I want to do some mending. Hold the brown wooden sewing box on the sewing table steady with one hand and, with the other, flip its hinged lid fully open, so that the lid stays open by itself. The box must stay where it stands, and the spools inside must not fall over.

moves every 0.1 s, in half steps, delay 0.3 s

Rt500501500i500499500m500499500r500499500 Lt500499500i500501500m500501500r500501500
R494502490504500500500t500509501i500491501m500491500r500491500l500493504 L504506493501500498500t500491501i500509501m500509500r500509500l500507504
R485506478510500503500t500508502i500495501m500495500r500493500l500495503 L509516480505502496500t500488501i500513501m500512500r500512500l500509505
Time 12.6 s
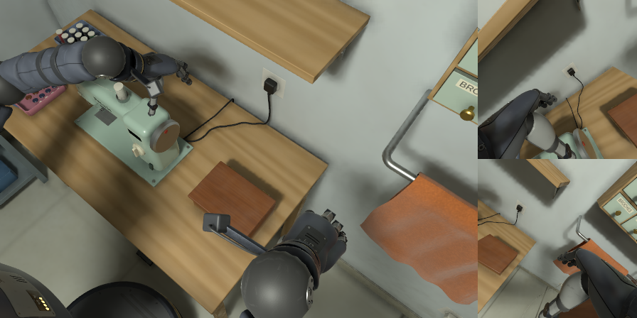C562 R520645283500600500563500578096t515488623i521606624m504606625r487607622l472604602e492613186 L457668378500600500437500422096t515512623i521394624m504394625r487393622l472396602e369654375

R478514465518502505500t500521503i500489502m500492500r500493500l500494503 L517526461507506490500t500485501i500513501m500512500r500512500l501509504
R473524458526504507500t500503500i500497500m500496500 L525538445509508487500t500487500i500512500m500512500r500512500l501510504
R477530467526504507500t500511501i500493501 L525540445511508488500t500488500i500511500m500512500r500512500l500508502
R486530483521502507500t500493498i500502499 L520530454508506489500t500487500i500510500m500512500r500512500l500513501
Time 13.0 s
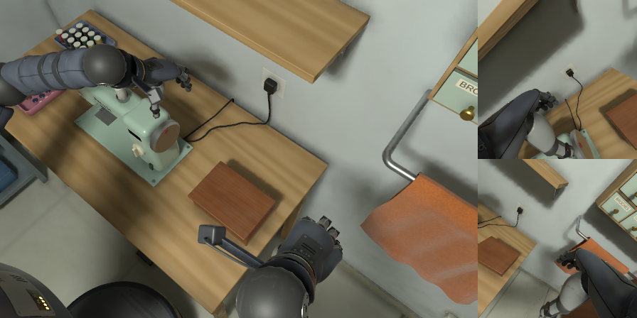C562 R517647279499600508563495577084t515499625i521597626m504599625r488599622l472598605e493622178 L459672374504600503436505424078t515499624i521408626m504406625r488405622l472405607e370657375

R491530495517502507500 L516526463507504490500t500489500i500511500m500512500r500512500l500512500
R489528499513500505500 L514526466507506490500t500495500i500502500m500501500r500506500l500506500
R491538504517502507500 L519528456509508487500t500501500i500503500m500502500l500502500
R494560511526504512500e506678565 L524540438512508482500t500497499i500504499m500502499r500502500l500502500e518528492
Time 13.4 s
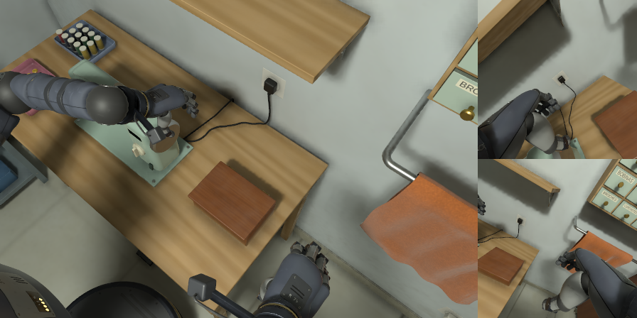C562 R513653275494596526566485574080t515500625i521595626m504596625r488597622l472597606e501652174 L464679364513599510433516427047t515484625i521422626m504421625r488421622l473420609e372662374

R500580516530508516500e470670547 L528546427516510479500t501482496i500513498m500508499e523532487
R503590524530510516500 L530548420517512477500t500498500i500502500m500501500e529540484
R502592533528510515500 L526548423517512477500t501489498i500505499m500504499e527544483
R503594540527510517500 L526548427517512477500t499508502i500495501m500500501e529544480
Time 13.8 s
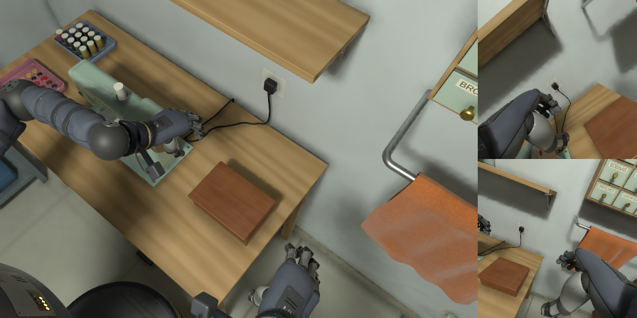C562 R512666278487589543570477568083t515498624i521596625m504596625r488597622l472597606e502690188 L470687351526595518432532434035t515477623i521429625m504425625r488425622l472423609e376669372

R504596543525510516500 L526548430516514475500e527546476
R504596543524510515500 L525552434516514475500e522550476
R502596542524512515500 L522554439518512476500e524548472
R499598543524512515500e393570529 L520554442518510476500
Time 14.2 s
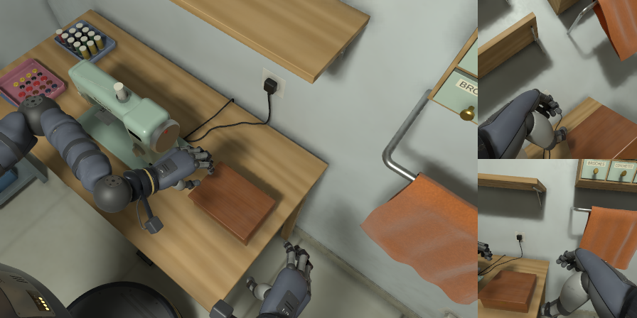C562 R512686287481576562578473557084t515498624i521596625m504596625r488597622l472597606e484717193 L477698335545585526433552446035t515477624i521428625m504427625r488425622l472423609e382678368

R496598541524512515500e391558529 L521556445518512476500
R493598537522514514500e394544527 L520560450516512475500
R491600534521514516500e400534525 L519562453516512475500
R487600532521514516500e416518509 L517564457518512476500
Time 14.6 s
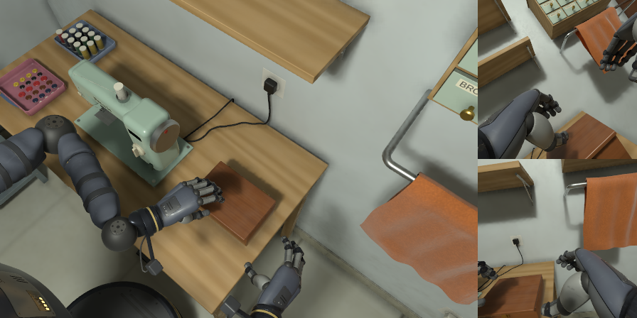C562 R513707297478560577585473545084t515498624i521596625m504596625r488597622l472597606e461733199 L482709322563571532440570461039t515480625i521426626m504426626r488425622l472423609e387689361

R483598527521516516500e435504490 L516566461518512476500
R480594521519516515500e456496476 L516564466515512476500
R480576512516514513500e469496481 L512552474512510482500
R485552506511510508500e482498488 L506536485508506489500
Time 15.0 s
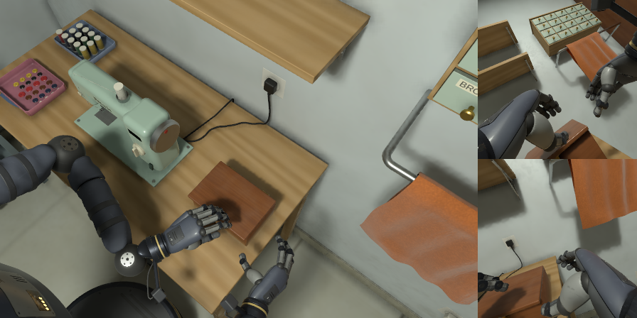C562 R510728305481544588592478531084t515498624i521596625m504596625r488597622l472597606e442737200 L487723312577553534452585476039t515480625i521426626m504426626r488425622l472423609e390699353

R491530504506506506500e495496488 L504520493504502493500
R496514503504504502500e506496489 L502510496502502496500
R497504501
R498502499
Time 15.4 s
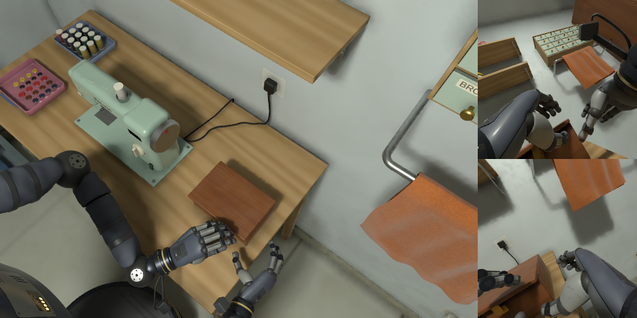C562 R507741307485535593596483522084t515498624i521596625m504596625r488597622l472597606e438736197 L489731308584542533461591484039t515480625i521426626m504426626r488425622l472423609e392705348

hold
hold
hold
R499500506t500507500i500495500m500495500r500495500l500499501 L506502510t500494500i500505500m500506500r500505500l500505500
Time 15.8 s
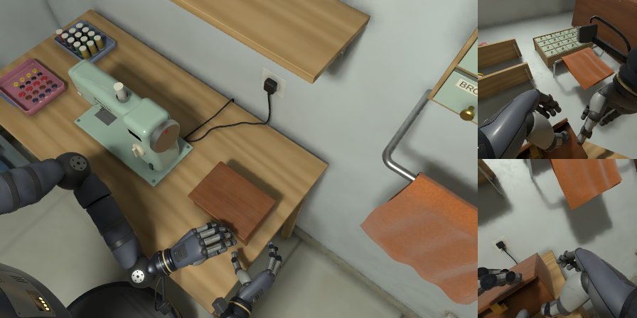C562 R506742307486534593596482521084t515498624i521596625m504596625r488597622l472597606e439736196 L489732308585542533461591485039t515480625i521426626m504426626r488425622l472423609e392705347

R498500512 L512504520
R495502518t500506500i500495500m500495500r500495500l501497501 L518504526t500494500i500506500m500506500r500505500l500505500
R494502519t500506500i500495500m500495500r500495500l501495502e504504514 L518504526500498500500t500495500i500506500m500506500r500505500l500505500
R495502522499498502500t500506500i500495500m500495500r500495500l500494502e507504513 L517504523t500495500i500506500m500506500r500505500l500505500
R494502524t500506500i500495500m500495500r500495500l500495501e504506518 L515500519t500495500i500506500m500506500r500505500l500505500
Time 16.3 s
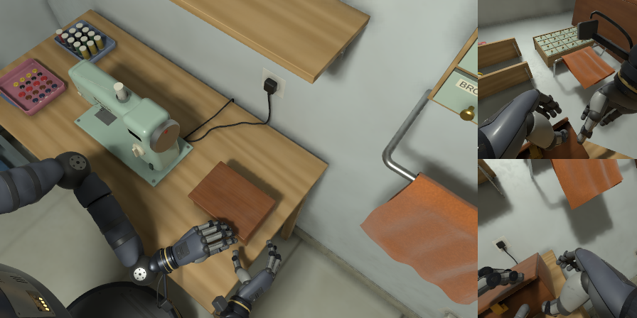C562 R506742309486534593596482521073t515503624i521591625m504592625r488592622l472594607e438737198 L491732311585542533461591485029t515475625i521431626m504432626r488430622l472428609e392704348

R492502523t500505500i500495500m500495500r500495500l500496500 L510500515t500495500i500506500m500506500r500505500l500505500
R494502519t500505500i500495500m500495500r500495500l500497500 L506500510501500498500t500495500i500506500m500506500r500505500l500505500
R496502516t500504500i500495500m500495500r500495500l500496500 Lt500495500m500501500r500505500l500505500
R497502514t500504500i500495500m500495500r500495500l500496500 L502502501i500500499m500500499r500505500l500505500
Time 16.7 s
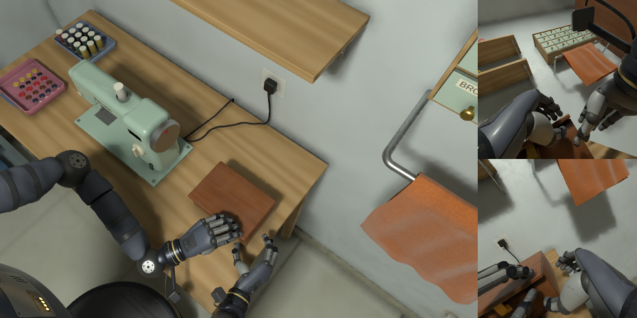C562 R505742314485534593596483522060t515510624i521585625m504586625r488586622l473586610e438738202 L495733316584542534461591484015t515469625i521438626m504439626r488436622l472434609e392703349

R496502512t500504500i500495500m500495500r500495500l500496500 L502502501t501487495i500507497m500505497r500508500l500508500
R497502510i500495500m500495500r500495500l500497500 Lt503475489i499515494m500509496
Rt500498500i500499500m500495500r500495500l500496500 Lt504466483i499520492m501512495r501506498
Rm500495500r500495500 Lt504467484r501507497
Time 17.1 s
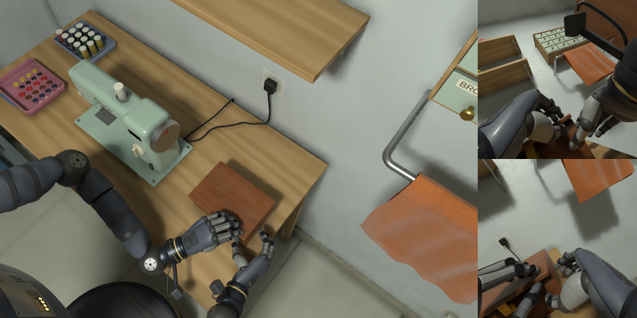C562 R504743317485534593596483522048t515515624i521578625m504578625r488579622l473581609e437739205 L495733316585541534462591485009t515465625i521441625m504441625r487443622l472442609e392703348

Rm500495500r500495500l500497500
Rm500495500r500495500l500496500 Li496517493
Rm500498500r500495500
Rt501509500i500496500m500498499r500499500l500496500
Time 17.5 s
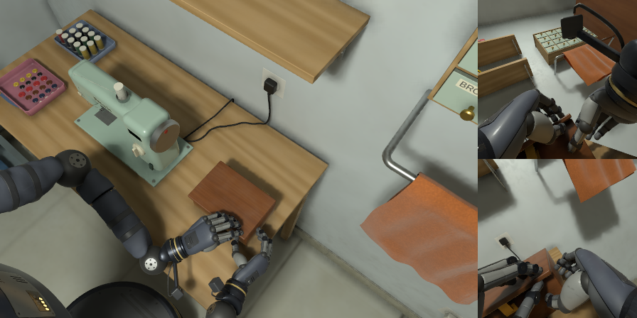C562 R504743318485534593596483522047t515514624i521578625m504573625r488573622l473577609e437739206 L495733317585541534462591485006t516465624i524444625m505443625r488444622l472446609e392703348

hold
Ri500495499m500497499r499500500l500497500
Rt500508499i500494499r500499500 L501498498
Rm500497499r500498500l500498500 L501496498
